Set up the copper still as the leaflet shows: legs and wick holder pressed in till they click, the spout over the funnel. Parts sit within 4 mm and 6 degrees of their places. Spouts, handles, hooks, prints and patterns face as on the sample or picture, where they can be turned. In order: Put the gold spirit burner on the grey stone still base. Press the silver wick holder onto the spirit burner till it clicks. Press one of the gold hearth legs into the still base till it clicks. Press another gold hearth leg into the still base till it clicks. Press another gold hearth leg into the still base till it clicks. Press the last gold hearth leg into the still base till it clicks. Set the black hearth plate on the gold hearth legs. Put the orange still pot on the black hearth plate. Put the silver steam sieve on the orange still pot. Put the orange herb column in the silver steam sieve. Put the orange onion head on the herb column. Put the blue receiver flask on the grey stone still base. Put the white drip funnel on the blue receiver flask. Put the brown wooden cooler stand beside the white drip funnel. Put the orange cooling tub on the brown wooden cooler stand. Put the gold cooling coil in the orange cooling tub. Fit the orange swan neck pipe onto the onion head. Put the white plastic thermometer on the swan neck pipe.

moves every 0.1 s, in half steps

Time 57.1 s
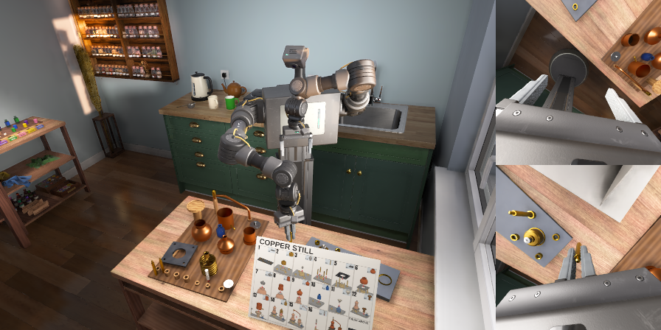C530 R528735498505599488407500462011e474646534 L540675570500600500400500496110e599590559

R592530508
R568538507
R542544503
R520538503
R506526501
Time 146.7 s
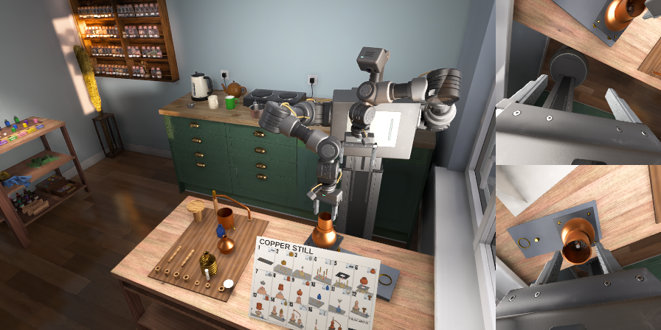C530 R559709503500600499422500562058e515616539 L598676542500600500403500526110e652590514

R442444509
R420470513498500501500
R408496517498500501500
R398520517498500504500
R393530518498500504500
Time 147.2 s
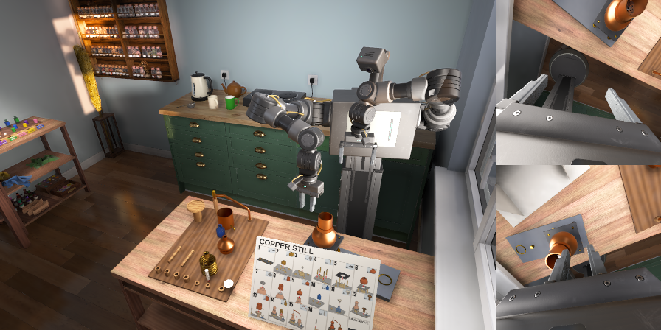C530 R539703507498600497422500562033e502612551 L598676542500600500403500526110e652590514

R393536518497500502500e441524552
R395538517497500502500
R395538517495500504500
R395538517
R393538518497500502500
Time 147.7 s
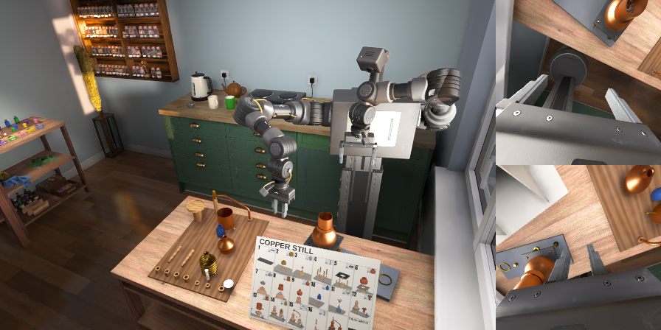C530 R512713511496600495422500562033e488620564 L598676542500600500403500526110e652590514

R396538518497500502500e459542549
R394540520496500505500e462544549
R396538518e468540544
R395538517497502502500e469546546
R396536516497502502500
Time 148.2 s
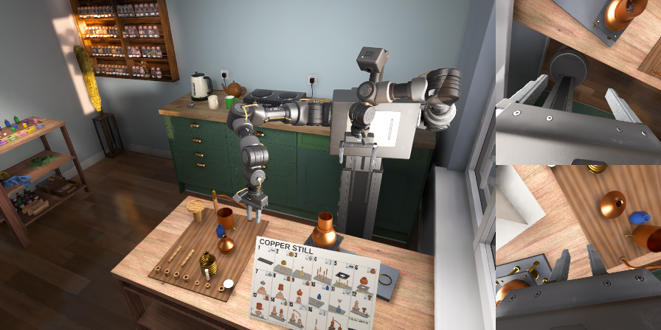C530 R486723516494600492422500562033e479630576 L598676542500600500403500526110e652590514

R396538518495500504500
R398538517e483538533
R400538518495500504500
R408538514
R434542509498500504500
